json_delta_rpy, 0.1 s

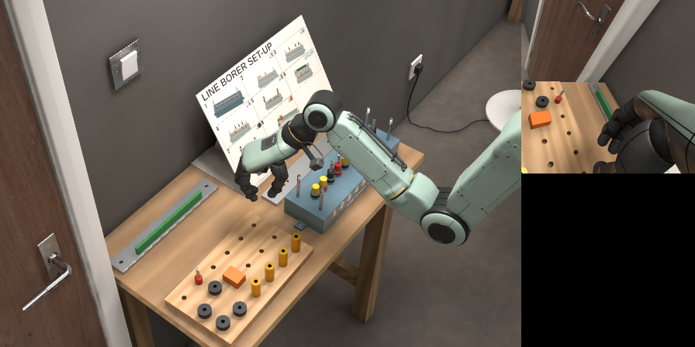R 606 74 181, 0 0 -100, 89 46 0, 21, tips 20 36 148, 31 76 150, 8 76 149, -14 48 79. Base. Camera 71 1035 1426, 33 -59 -73, -87 -49 0

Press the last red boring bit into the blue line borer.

{"arm": {"position": {"x": 7.4, "y": 22.9, "z": 0.6}, "rotation": {"roll": 0.1, "pitch": -0.2, "yaw": 1.4}}}
